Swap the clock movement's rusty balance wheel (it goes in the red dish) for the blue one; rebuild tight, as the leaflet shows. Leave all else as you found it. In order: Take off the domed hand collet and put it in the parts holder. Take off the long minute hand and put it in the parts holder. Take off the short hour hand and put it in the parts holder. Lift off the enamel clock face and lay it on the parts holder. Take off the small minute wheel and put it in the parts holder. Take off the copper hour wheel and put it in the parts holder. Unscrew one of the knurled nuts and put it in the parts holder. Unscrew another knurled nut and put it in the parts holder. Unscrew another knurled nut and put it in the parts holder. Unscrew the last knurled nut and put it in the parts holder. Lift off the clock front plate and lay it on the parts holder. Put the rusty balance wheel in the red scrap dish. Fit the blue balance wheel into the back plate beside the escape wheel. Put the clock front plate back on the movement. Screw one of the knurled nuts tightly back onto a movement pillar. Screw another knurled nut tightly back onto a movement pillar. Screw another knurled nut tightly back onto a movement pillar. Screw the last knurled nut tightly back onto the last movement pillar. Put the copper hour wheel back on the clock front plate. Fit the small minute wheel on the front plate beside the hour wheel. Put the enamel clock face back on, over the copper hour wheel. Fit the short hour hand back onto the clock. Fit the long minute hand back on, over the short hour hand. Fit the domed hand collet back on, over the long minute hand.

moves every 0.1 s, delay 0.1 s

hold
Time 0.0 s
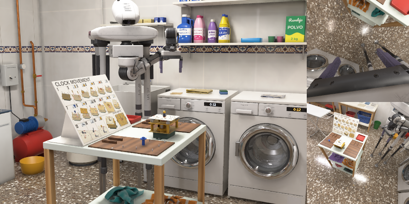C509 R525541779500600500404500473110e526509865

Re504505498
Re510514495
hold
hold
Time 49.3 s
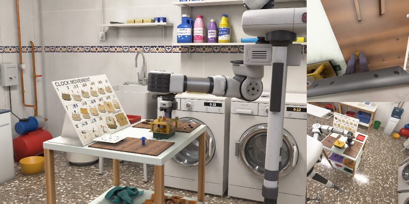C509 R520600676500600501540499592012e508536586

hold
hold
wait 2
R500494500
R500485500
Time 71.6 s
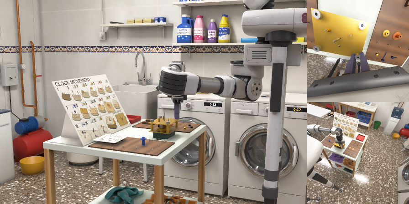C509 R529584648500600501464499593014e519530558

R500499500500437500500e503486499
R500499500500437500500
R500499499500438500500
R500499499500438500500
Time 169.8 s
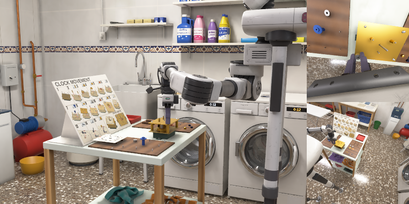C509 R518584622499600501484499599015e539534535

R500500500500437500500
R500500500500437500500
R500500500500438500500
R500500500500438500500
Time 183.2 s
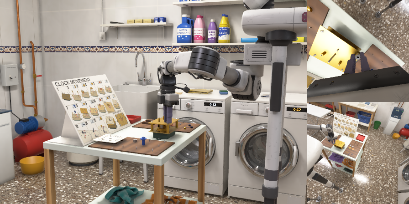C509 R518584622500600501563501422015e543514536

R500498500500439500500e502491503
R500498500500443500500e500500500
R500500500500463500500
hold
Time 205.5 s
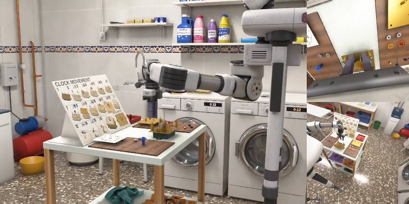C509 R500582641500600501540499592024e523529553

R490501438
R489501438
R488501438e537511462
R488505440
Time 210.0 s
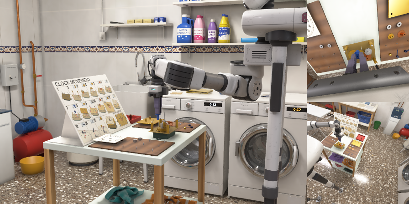C509 R508577644500600501540499592011e522525555

hold
hold
hold
hold
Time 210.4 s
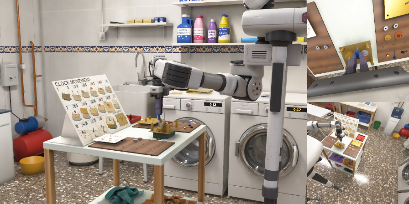C509 R509578644500600501540499592011e522526555

R500500500
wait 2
R500501500
R500502500
R500504500501500499500
R500505500
R500505500
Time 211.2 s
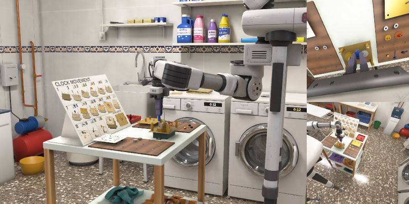C509 R509579645501600502540498592011e522527555

R500506500
R500506500
R500506500
R500506500
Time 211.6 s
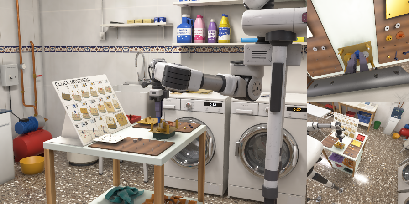C509 R509582645501600502540498592011e522528555

R500506500
R500506500
R500506500
R500506500
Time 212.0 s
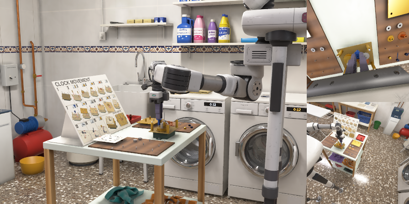C509 R509584645501600502540498592011e522529554

R500506500
R500506500
R500506500
R500504500
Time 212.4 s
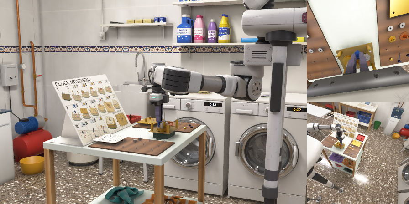C509 R509587645501600502540498592011e521530554

hold
hold
R500500500500500500513
hold
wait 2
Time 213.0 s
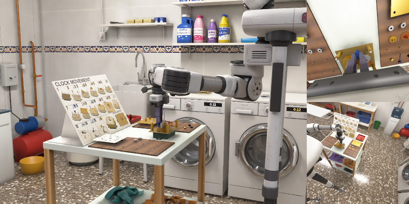C509 R509587645501600502540498592023e521531554

hold
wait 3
R500494500
R500487500
R500483500
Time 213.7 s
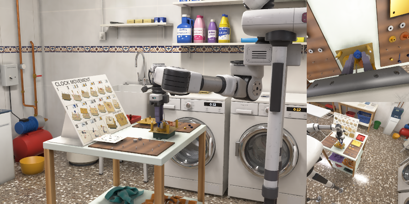C509 R509585645501600502540498592024e522529554

R500483503500497500540
R498489514500489500540
R495496528499478500540
R491500545499464500540
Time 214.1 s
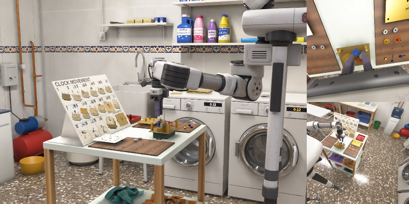C509 R508580650501600502525498597024e519526560

R489500557499454500540
R488500563500448500540
R488501565500447500540
R487505566500447501540
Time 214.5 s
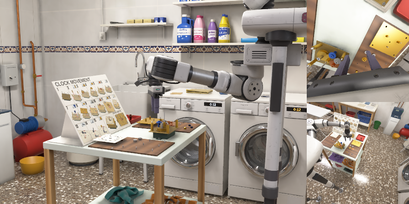C509 R502581677501600500449500586072e511520584

R488511564500448501540
R490520555501455501531
R492525543501465501500
R494521525501479501500
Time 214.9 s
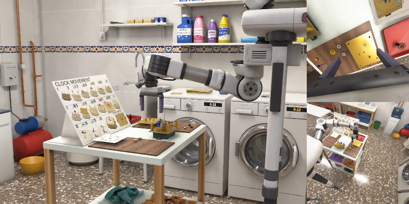C509 R498587697501600500412501548110e508521607

R497513511501491500500
hold
hold
R500500500500500501500
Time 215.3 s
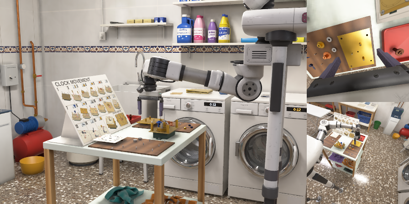C509 R498591699501600501409500540110e508523610

hold
hold
hold
R500505500
R500511500
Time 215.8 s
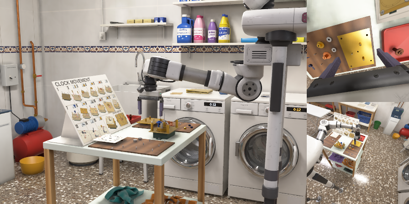C509 R498591700500600501408500540110e508523610

R500518500
R500521500
R501517500
R500510500
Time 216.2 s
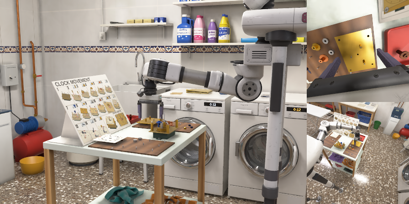C509 R498598700500600501408500540110e507527611

R500504500
hold
hold
R500500500500500500460
R500500500500500500460
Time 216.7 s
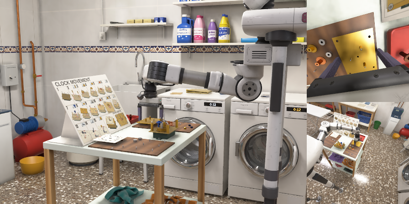C509 R498599700500600501408500540110e507527611

R500500500500500500460
R500500500500500500460
R500500500500500500490
R500500500500500500490
R500500500500500500490
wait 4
R500496500
R500491499
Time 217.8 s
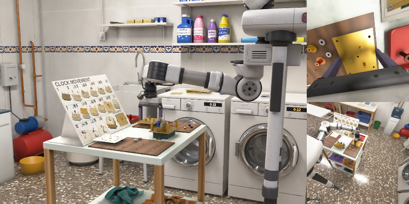C509 R498600700500600501408500540100e507527611

R501481496
R503471489
R507458476
R511452462
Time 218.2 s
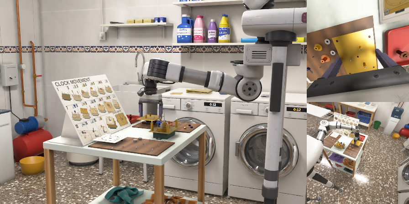C509 R498591697500600501408500540100e508521605

R513454451
R514463446
R514477444
R515490444e511507444
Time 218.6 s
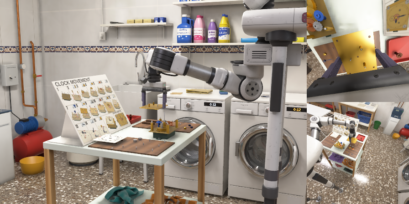C509 R505574674499600501409499540100e514512584

R515497444e512516445
R515499444
R514499445
R514499449
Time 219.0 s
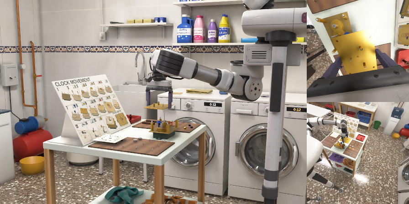C509 R510573654499600501409499540100e521516561

R511500460
R507500473
R504501486
R502503494
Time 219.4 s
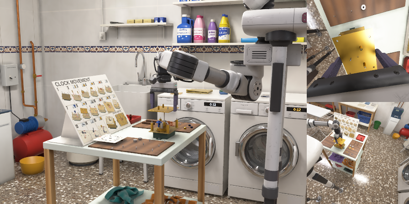C509 R514573640499600501408499540100e528517550

hold
hold
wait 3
R500500500
R500501500
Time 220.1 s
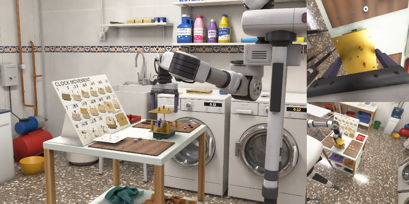C509 R515574639499600501408499540100e528518549

R500503500
R500504500
R500504500
R500504500
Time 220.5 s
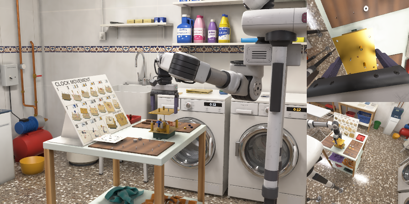C509 R514576639499600501408499540100e528518549

R500505500
R500505500
R500505500
R500504500
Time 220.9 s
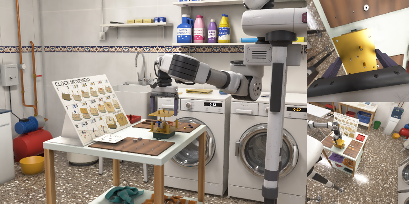C509 R514578639499600501408499540100e528520549

R500504500
R500504500
R500505500
R500505500
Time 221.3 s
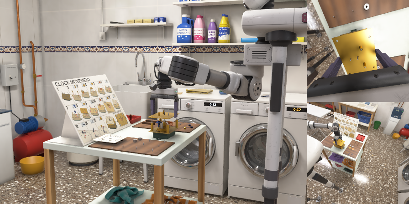C509 R514580639499600501408499540100e527521549

R500505500
R500504500
R500504500
R500505500
